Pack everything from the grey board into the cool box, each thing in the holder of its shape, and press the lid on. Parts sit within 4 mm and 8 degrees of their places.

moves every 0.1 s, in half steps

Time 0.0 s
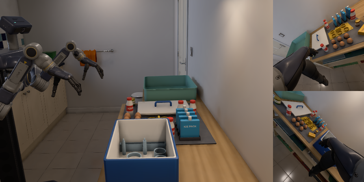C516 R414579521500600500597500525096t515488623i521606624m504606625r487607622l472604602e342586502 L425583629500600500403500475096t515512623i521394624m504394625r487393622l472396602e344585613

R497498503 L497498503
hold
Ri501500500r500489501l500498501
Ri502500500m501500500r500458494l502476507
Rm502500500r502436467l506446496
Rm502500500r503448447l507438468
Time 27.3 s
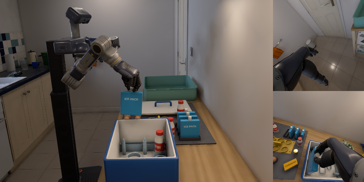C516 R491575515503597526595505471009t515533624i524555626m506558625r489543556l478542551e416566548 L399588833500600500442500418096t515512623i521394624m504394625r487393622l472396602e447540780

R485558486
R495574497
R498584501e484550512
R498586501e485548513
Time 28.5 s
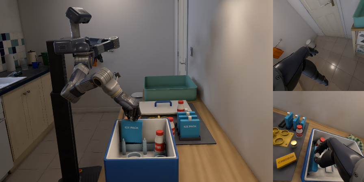C516 R490608514503597526595505471009t515533624i524555626m506558625r489543556l478542551e411587554 L399588833500600500442500418096t515512623i521394624m504394625r487393622l472396602e447540780

hold
hold
R497496503
hold
R497496503
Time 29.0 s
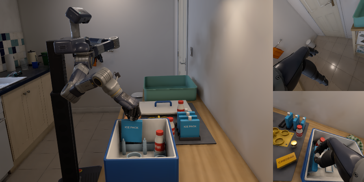C516 R490608514503597526595505471009t515533624i524555626m506558625r489543556l478542551e411587554 L399588833500600500442500418096t515512623i521394624m504394625r487393622l472396602e447540780

hold
hold
R494500505503498503500
R492502509505496503500
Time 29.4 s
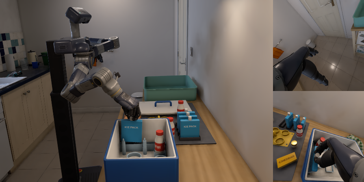C516 R490608514502596526596506471009t515533624i524555626m506558625r489543556l478542551e411586554 L399588833500600500442500418096t515512623i521394624m504394625r487393622l472396602e447540780

R494508508
R497512503
R497512500
R500508500
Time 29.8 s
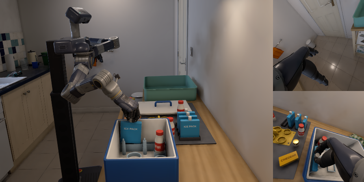C516 R489611515501596528596507472009t515533624i524555626m506558625r489543556l478542551e411588555 L399588833500600500442500418096t515512623i521394624m504394625r487393622l472396602e447540780

R503504500
R506500500
R501502502502500499500
R493508501500500494500
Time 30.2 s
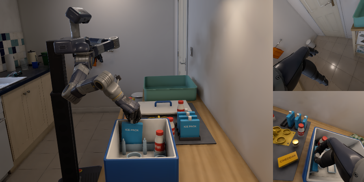C516 R491612515501596528596507473009t515533624i524556626m506558625r489543556l478542551e412588555 L399588833500600500442500418096t515512623i521394624m504394625r487393622l472396602e447540780

R484520503498500491500
R482528507495500491500e490546525
R485530507496500493500e501550528
R490526506498500494500e505540524
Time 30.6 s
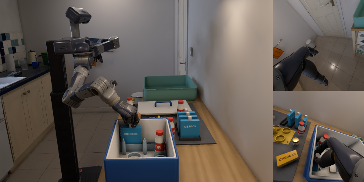C516 R488618516507596526596501472009t515533624i524555626m506558625r489543556l478542551e410597560 L399588833500600500442500418096t515512623i521394624m504394625r487393622l472396602e447540780

R494514502e505522515
hold
hold
hold
R498498501t502509497i498494498m500495498
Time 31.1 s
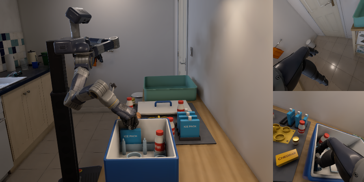C516 R488620516508596526596499472009t515533624i524556626m506558625r489543556l478542551e411600561 L399588833500600500442500418096t515512623i521394624m504394625r487393622l472396602e447540780

Rt500501500i500499500m500499500
Rt500499500i500502500m500502500
Rt500498500i500503500m500503500
Rt500497500i500504500m500504500
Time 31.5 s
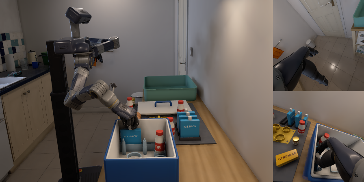C516 R488620516508596526596500472014t515530624i524558626m506560625r489543556l478542551e411600561 L399588833500600500442500418096t515512623i521394624m504394625r487393622l472396602e447540780

Rt500496500i500508500m500505500r500499502l500499501
Rr501497503l501498505
Rt500501500r500499505l500499503
Rt500502500i499501500r500499503l501498505
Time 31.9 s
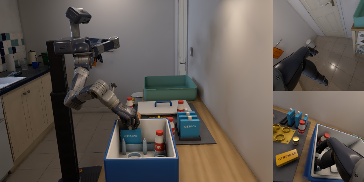C516 R488620516508596526596500472022t515528624i524565626m506565625r490541560l478540555e411599561 L399589833500600500442500418096t515512623i521394624m504394625r487393622l472396602e447540780

Rr500501505l501499504
R497490500r500499505
R497474500r500499505e511498498
R498450501497498500500t500492500i500508500m500508500r500500502l500500501e526494496
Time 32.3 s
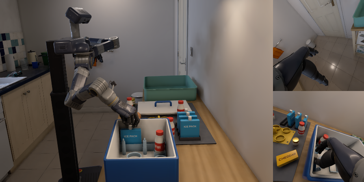C516 R488617516508596526596499472021t515529624i523565626m506565625r490540565l479539559e412599561 L399589833500600500442500418096t515512623i521394624m504394625r487393622l472396602e447540780

R497426503498496501500t500483500i500516500m500517500r500500501l500500501e531480487
R498416507496488501500t500481500i500518500m500519500
R500418516493474501500
R502438527490466501500
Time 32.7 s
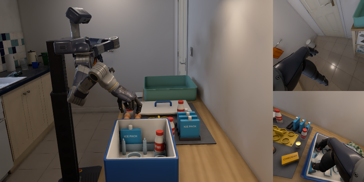C516 R488599518504598522599499486059t515510624i523583626m506584625r490540566l478539559e417593557 L399589833500600500442500418096t515512623i521394624m504394625r487393622l472396602e447540780

R503466540489464502500
R502500554489462502500
R505532567490462501500
R505558573492466499500
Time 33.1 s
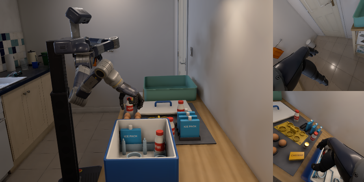C516 R489602531498599514599500513061t515509624i523584626m506585625r490540566l478539559e418594558 L399589833500600500442500418096t515512623i521394624m504394625r487393622l472396602e447540780

R503574574490466498500e487558537
R502586567490466498500e484556540
R503592558490466498500e487554543
R501598547490466495500e488548542
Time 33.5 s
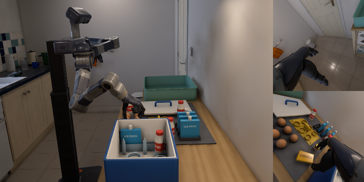C516 R490621544497600505592500538061t515509624i523584626m506585625r490540566l478539559e416606566 L399589833500600500442500418096t515512623i521394624m504394625r487393622l472396602e447540780

R499600533490466495500
R497586518493470495500
R499562508495480497500
R500534503497490497500
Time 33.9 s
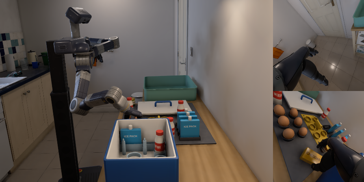C516 R490638548500600500584500555061t515509624i523584626m506585625r490540566l478539559e414613573 L399589833500600500442500418096t515512623i521394624m504394625r487393622l472396602e447540780

R498512501499496498500
hold
hold
R496512498501500502500
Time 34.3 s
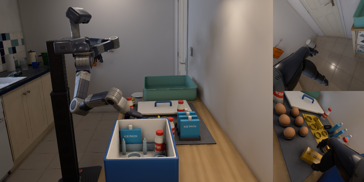C516 R490639548500600499583500556061t515509624i523584626m506585625r490540566l478539559e414614574 L399589833500600500442500418096t515512623i521394624m504394625r487393622l472396602e447540780

R496526498t500506500i500497500m500496500
R499532498t500507500i500496500m500495500
R499528498m500495500
R497516500t500504500i500496500m500495500
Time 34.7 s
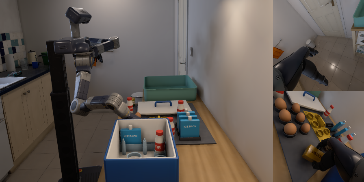C516 R490646547500600500583500556050t515515624i523580626m506580625r490540566l478539559e414615575 L399589833500600500442500418096t515512623i521394624m504394625r487393622l472396602e447540780

Rt500504500i500495500m500495500
Ri500495500m500495500
Rt500499500i500494500m500498500
Rt500504499i500497499m500497499
Rt501516497i500493498m500493498r500500498l501500498
Rt502527494i499489498m500488497r500500497
